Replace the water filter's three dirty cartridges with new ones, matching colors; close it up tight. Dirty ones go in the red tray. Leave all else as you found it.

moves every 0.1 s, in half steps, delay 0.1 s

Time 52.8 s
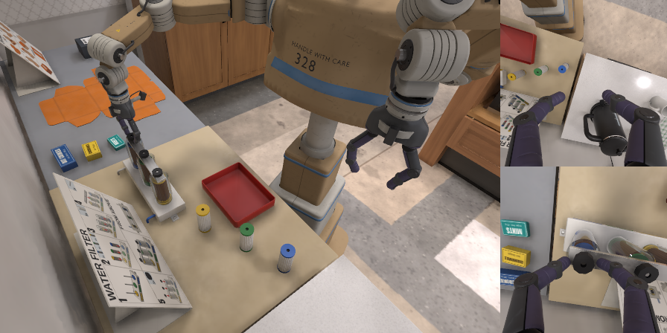C546 R406676448500600500557501418037t500473646i500527647e437586487 L563604344501600500583500444054t500535646i500465647e613533365

R504494499498612501500t500504500i500495500e503496495
R504496502500610500500
R503496500500600500500t500504500i500495500
R504498502500564500500t500504500i500495500e501504492
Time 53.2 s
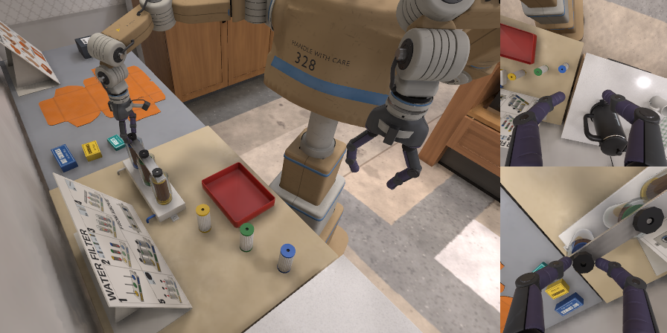C546 R406675448500600500488500401031t500476646i500524647e437586487 L563604344501600500583500444054t500535646i500465647e613533365

R504496502500512500500i500495499
R504496502500456500500t500509497i500486495
R504496502500412500500t500514495i500478491
R504496502500394500500t500515494i500476490
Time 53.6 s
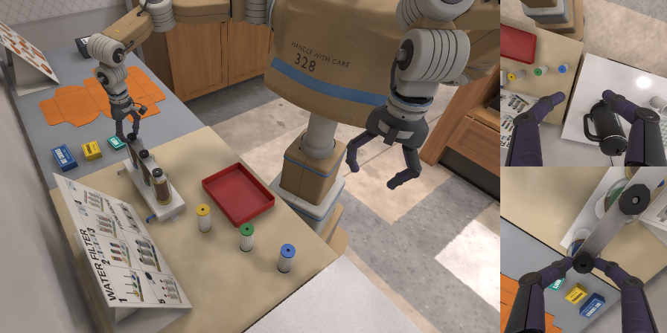C546 R406676448500600500483500401025t500479646i500520646e437585487 L563604344501600500583500444054t500535646i500465647e613533365

R504496502500392500500t500516494i500476490
R504494502498392501500
R504494502498390501500
R504496502500392500500
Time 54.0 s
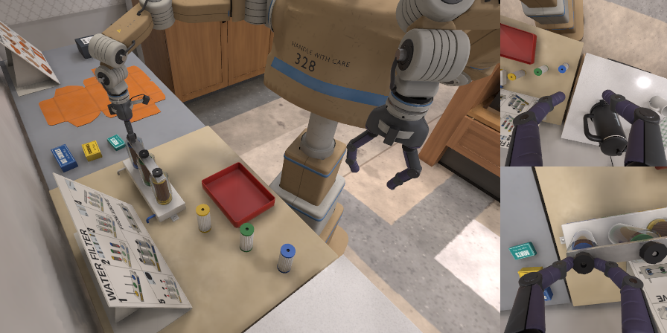C546 R406676448500600500560500420024t500479645i500520646e437583487 L563604344501600500583500444054t500535646i500465647e613533365

R504494502501390502500
R504494502501392502500
R504494502500392500500
R504494502500388500500
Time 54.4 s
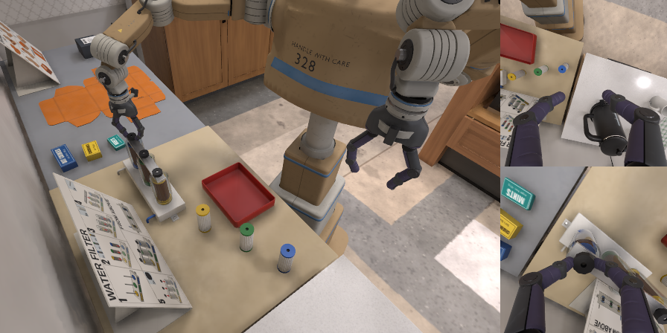C546 R406676448500600500599500489024t500479645i500520646e437581486 L563604344501600500583500444054t500535646i500465647e613533365

R504496502500388500500e502502490
R504494502500392500500 Le493500498
R504494502498390501500e502502496
R504496502498392501500e500508497
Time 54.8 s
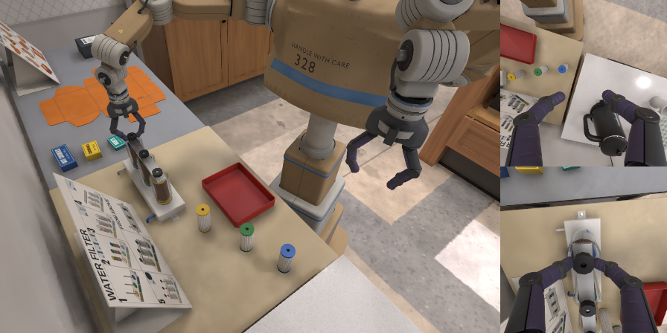C546 R406675448501600500575499566024t500479645i500520646e438580486 L563604344501600500583500444054t500535646i500465647e613533365

R504494502500390500500
R504496502501390502500e502506490
R504496502498390501500
R504494502500392500500e499504493
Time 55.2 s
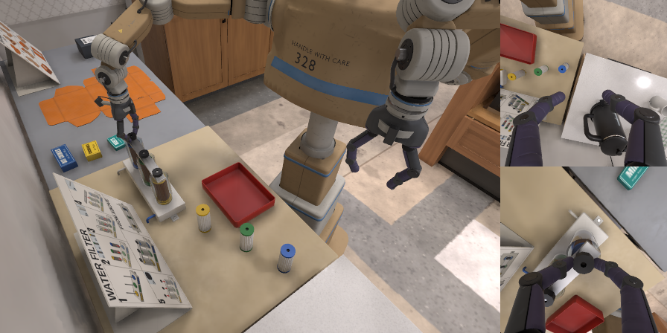C546 R406676448500600500503500600024t500479645i500520646e437580486 L563604344501600500583500444054t500535646i500465647e613533365

R504494502500390500500
R504496502500392500500
R504496502500396500500t500512496i500482494
R504494502498436501500t500504499i500494498
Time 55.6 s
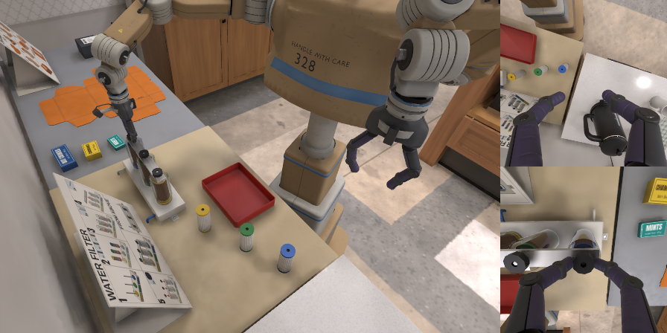C546 R406676448500600500436500577024t500479645i500520646e438579485 L563604344501600500583500444054t500535646i500465647e613533365

R504494502498474501500t500499500i500501500
R504496502t500497500i500503500
Rt500495500i500504500
hold
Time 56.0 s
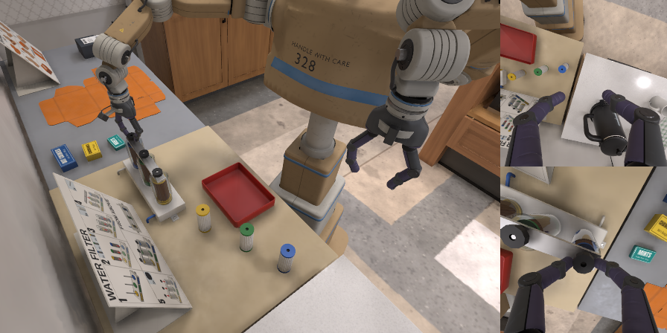C546 R406675448500600500416500554028t500477646i500522647e438578486 L563604344501600500583500444054t500535646i500465647e613533365

Rt500498500i500503500
R503496500500508500500t500499500i500502500
R503496500500546500500t500499500i500502500
R504496502500586500500
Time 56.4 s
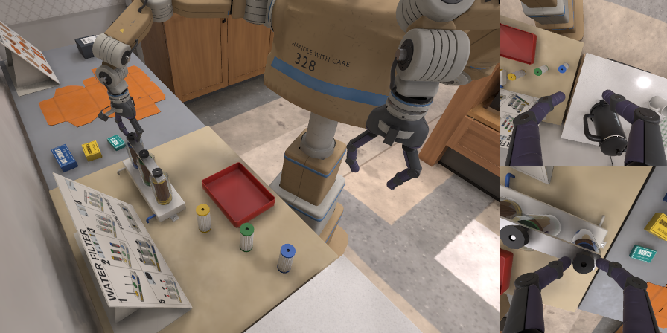C546 R406675448500600500420500560036t500474646i500526647e438579486 L563604344501600500583500444054t500535646i500465647e613533365

R504496502500602500500
R503496500500606500500
R504496502500608500500
R504496502500606500500
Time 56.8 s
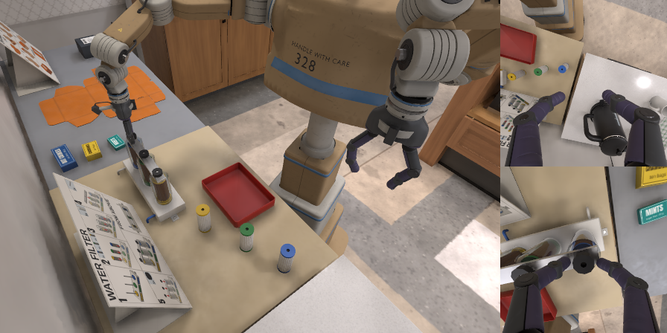C546 R406675448500600500475500597037t500473646i500527647e437581486 L563604344501600500583500444054t500535646i500465647e613533365

R504496502500608500500
R504498502500608500500
R504498502500608500500
R504496502500608500500
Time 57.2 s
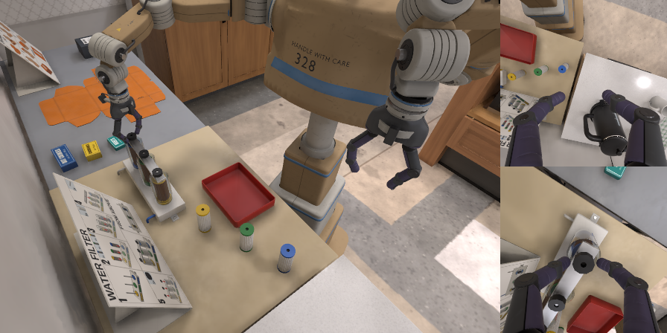C546 R406675448500600500553500585037t500473646i500527647e437584487 L563604344501600500583500444054t500535646i500465647e613533365

R506496500500608500500e498500488
R506496500500606500500
R503494500500606500500e504496489
R503496503500610500500
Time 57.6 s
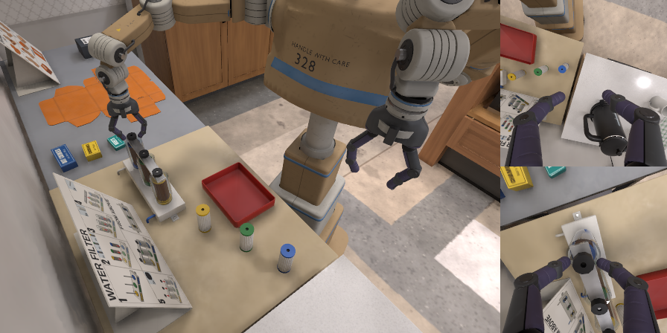C546 R406675448500600500598500520037t500473646i500527647e437585488 L563604344501600500583500444054t500535646i500465647e613533365

R503496500500606500500e504500489
R504498502500608500500
R506496500500608500500e499504490
R505496503500608500500
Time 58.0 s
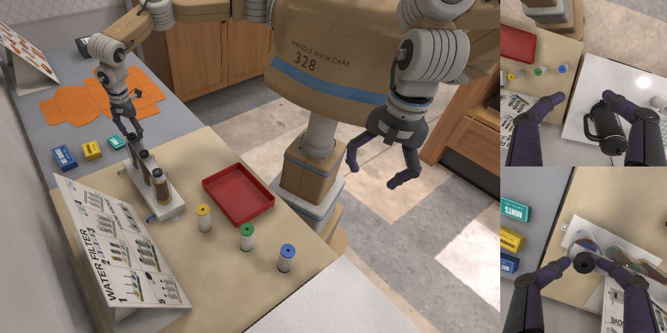C546 R406675448500600500582500442037t500473646i500527647e437585487 L563604344501600500583500444054t500535646i500465647e613533365

R504496502500608500500e502500490
R504496502500606500500t500505500i500495500
R504496499500608500500e501498489
R504498502500602500500t500505500i500495500 Le493502501
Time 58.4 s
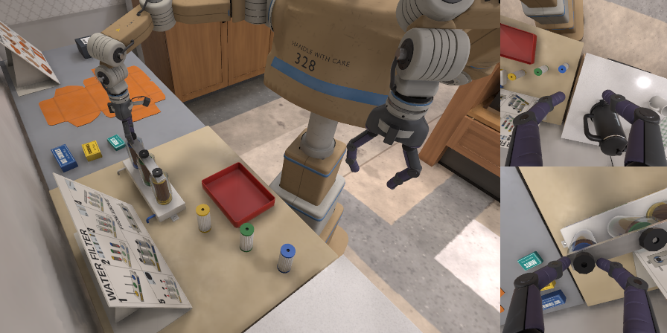C546 R406675448500600501515501401036t500474646i500526647e437586487 L563604344501600500583500444054t500535646i500465647e613533365

R504494502498560501500t500501500i500499500
R504494502498512501500t500505499i500492498
R504498502500456500500t500512496i500483494
R504496502500414500500t500516494i500475490
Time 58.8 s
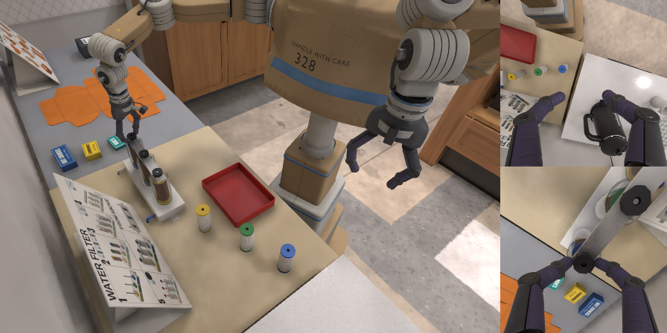C546 R406675448500600500474500403028t500478646i500522647e437585487 L563604344501600500583500444054t500535646i500465647e613533365

R504496502500396500500
R504496502500390500500t500516494i500476490
R506494500500394500500
R504494502500394500500
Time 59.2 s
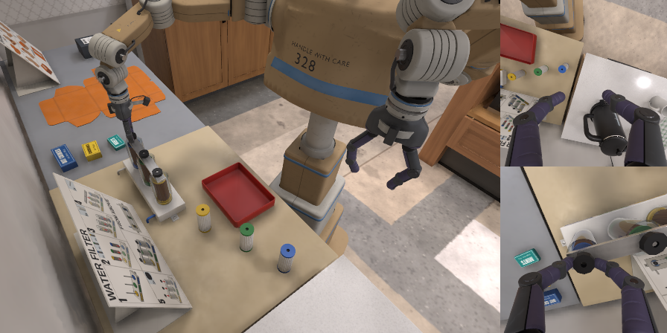C546 R406675448500600500549500413026t500479645i500521646e437583487 L563604344501600500583500444054t500535646i500465647e613533365

R504496502500392500500
R504494502500392503500
R504494502498392501500
R504496502500392500500e501498489
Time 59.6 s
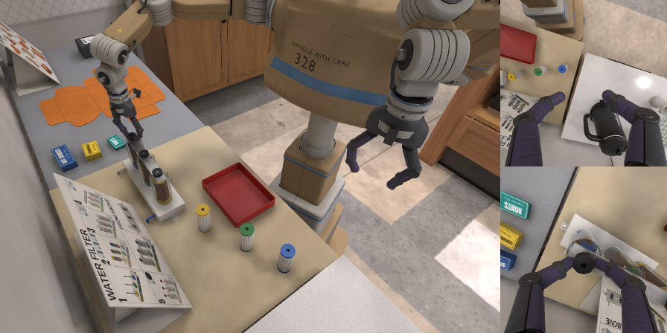C546 R406675448500600500597500475025t500479646i500521646e437580486 L563604344501600500583500444054t500535646i500465647e613533365

R504496502501392502500
R504494502501392502500e498504491
R504494502500392500500
R504496502500392500500e499506493
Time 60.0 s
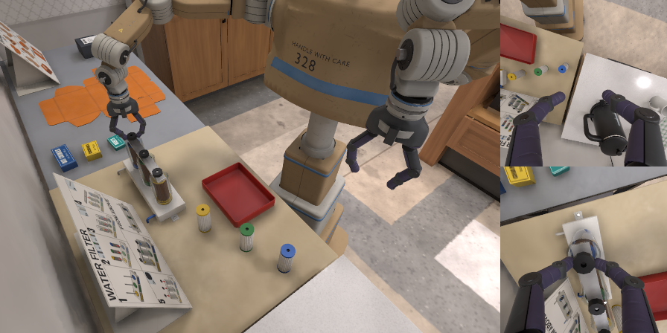C546 R406675448500600500585500553025t500479646i500521646e437580486 L563604344501600500583500444054t500535646i500465647e613533365

R504496502500392500500
R504494502500392500500e502502490
R504494502498390501500
R504496502498392501500e500504497
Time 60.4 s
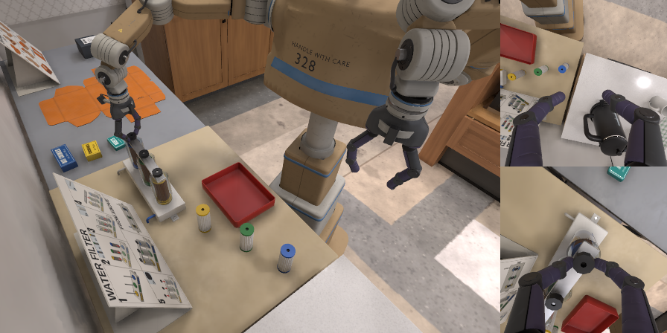C546 R406675448500600500529500596025t500479646i500521646e437580486 L563604344501600500583500444054t500535646i500465647e613533365

R504494502500394500500
R504494502500392500500
R504496502500392500500
R503494500498398501500t500512496i500482494
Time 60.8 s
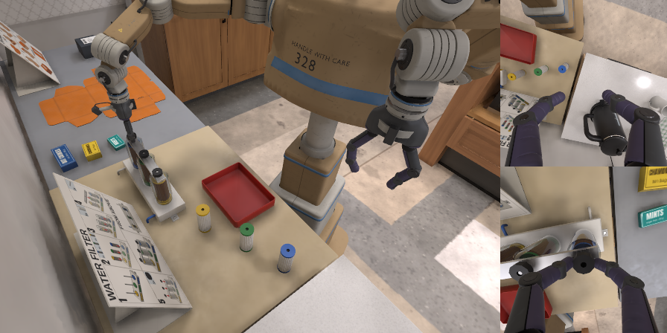C546 R406675448501600500451500587025t500479645i500521646e438579486 L563604344501600500583500444054t500535646i500465647e613533365

R504494502498438501500t500504499i500494499
R504496502500476500500t500499500i500501500
Rt500497500i500503500
Rt500496500i500503500
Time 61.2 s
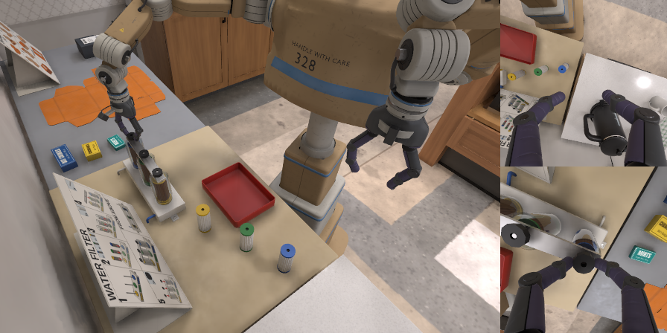C546 R406675448501600500415501552029t500477646i500523647e438577485 L563604344501600500583500444054t500535646i500465647e613533365

hold
Ri500502500
R504496502501508502500t500499500i500502500
R504496502501544502500t500499500
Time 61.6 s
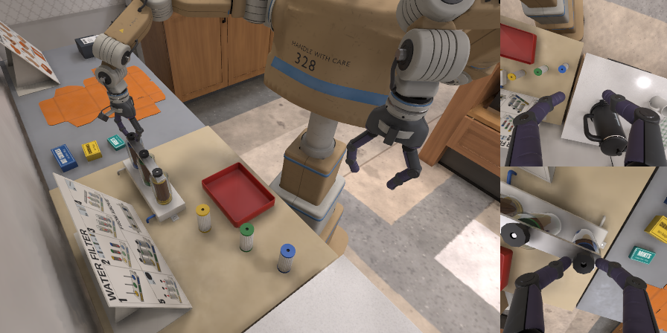C546 R406675448501600500415501553034t500474646i500525647e438577485 L563604344501600500583500444054t500535646i500465647e613533365

R503496500500582500500
R503496500498600501500t500499500i500501500
R504496502500606500500
R504496502500604500500
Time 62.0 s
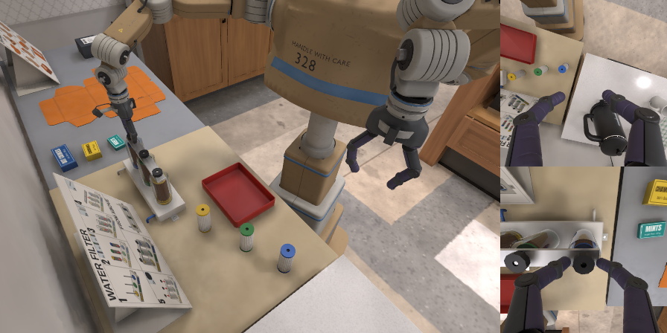C546 R406675448500600500452500588037t500473646i500526647e437580486 L563604344501600500583500444054t500535646i500465647e613533365

R504496502500604500500
R504496502500604500500
R504496502500604500500
R504496502500606500500
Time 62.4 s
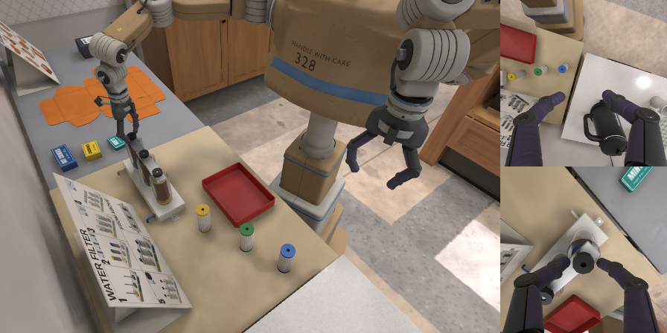C546 R406675448500600500528500596038t500472646i500527647e437583487 L563604344501600500583500444054t500535646i500465647e613533365

R504496502500604500500
R503496500500602500500
R506496500500604500500e501502492
R506498500500604500500
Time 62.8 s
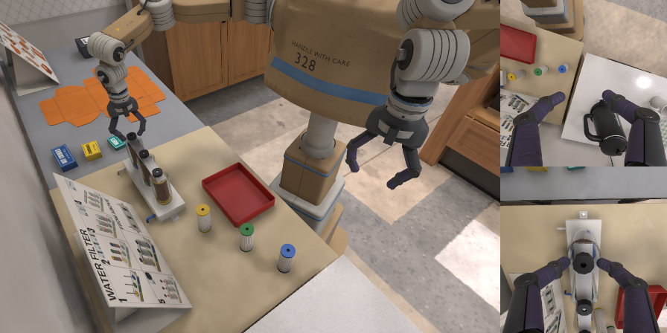C546 R406675448500600500593500538038t500472646i500527647e437585487 L563604344501600500583500444054t500535646i500465647e613533365

R503496500500602500500e500502487
R504496502500604500500
R506496500500606500500e499498490
R504498502500604500500
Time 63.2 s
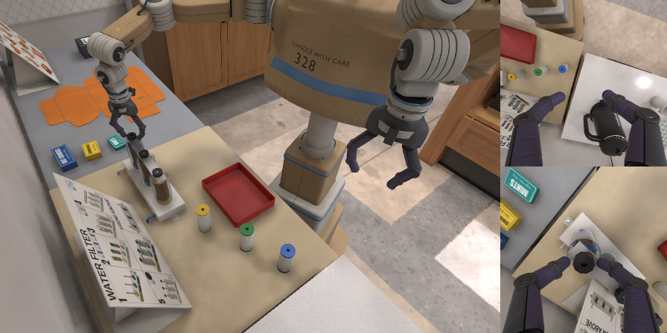C546 R406675448500600500596500471038t500472646i500527647e437586487 L563604344501600500583500444054t500535646i500465647e613533365

R503496500500606500500t500505500i500495500e502498487
R504496502500602500500
R504494502500596500500t500505500i500495500e499502490
R504496502500560500500t500502500i500498500
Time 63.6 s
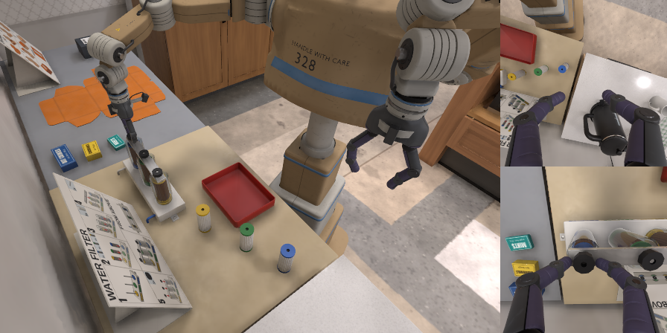C546 R406675448500600500539500408030t500477646i500523647e437585487 L563604344501600500583500444054t500535646i500465647e613533365

R504496502500512500500t500505499i500492498
R504496502500458500500t500511496i500483494
R504496502500418500500t500516494i500475490
R504496502500400500500t500510496i500483494
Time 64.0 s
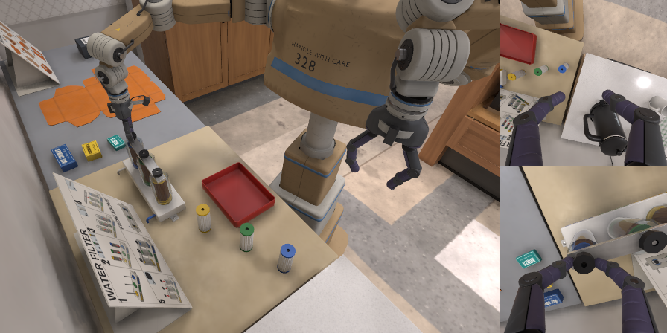C546 R406675448500600500543500410025t500479646i500521646e437585487 L563604344501600500583500444054t500535646i500465647e613533365

R504496502500394500500t500508497i500487495
R504494502498396501500t500509497i500485495
R504494502498396501500t500511496i500482493
R504496502500398500500t500513495i500480492
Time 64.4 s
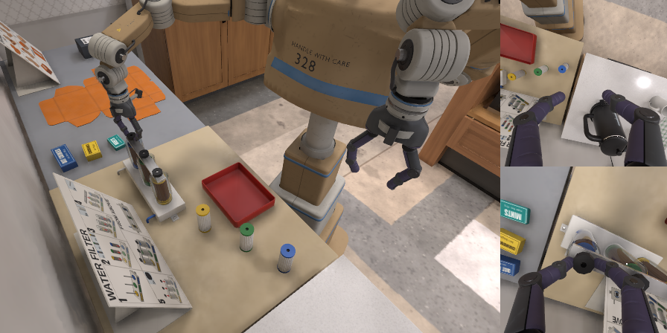C546 R406675448500600500594500466025t500479645i500521646e437583487 L563604344501600500583500444054t500535646i500465647e613533365

R504496502501398502500t500515494i500478491
R504494502501396502500
R504494502500398500500
R504494502500396500500
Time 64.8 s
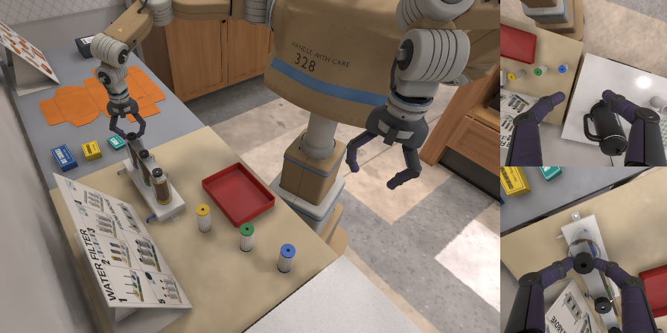C546 R406675448500600500594500533024t500479645i500520646e437581486 L563604344501600500583500444054t500535646i500465647e613533365

R504496502500398500500e501504492
R504494502500398500500 Le493502498
R504494502498398501500e502502496
R504496502498398501500
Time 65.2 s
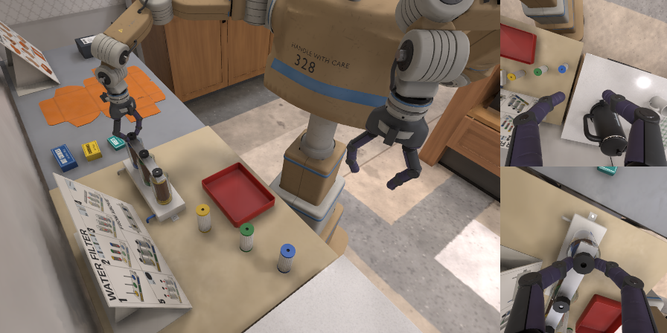C546 R406675448500600500534500594024t500479645i500520646e437580486 L563604344501600500583500444054t500535646i500465647e613533365

R503498503500406500500e501508492
R503496500500438500500
hold
Rt500512496i500482493
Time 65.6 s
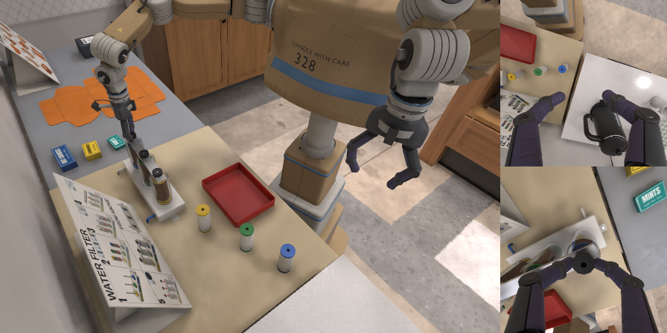C546 R406675448500600500480500598024t500479645i500520646e437580486 L563604344501600500583500444054t500535646i500465647e613533365

Rt500507498i500489497
R504494502t500505499i500491498
R504486502t500506498
R504478502i500491497
R504474502
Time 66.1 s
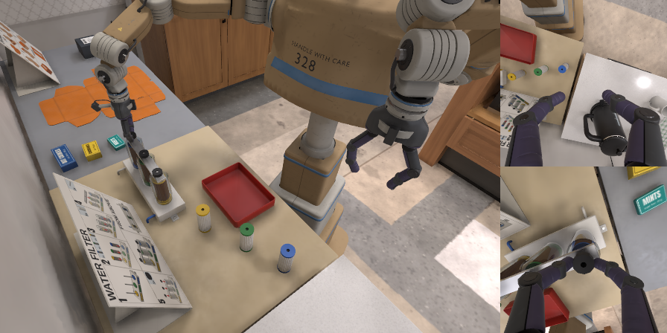C546 R406674448500600500480500598026t500478646i500521646e437580486 L563604344501600500583500444054t500535646i500465647e613533365

R504474502
R504482502
hold
hold
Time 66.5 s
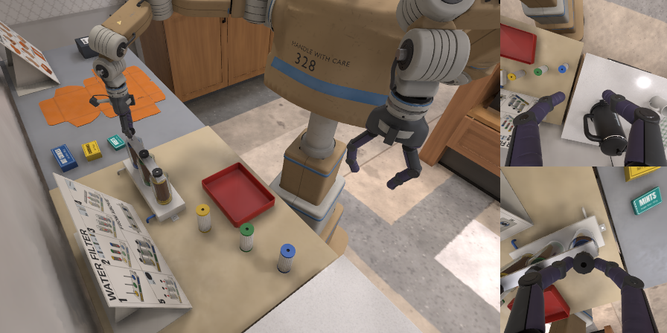C546 R406670448500600500480500598026t500479646i500521646e437577487 L563604344501600500583500444054t500535646i500465647e613533365

hold
R508490504
R518486509
R535502520
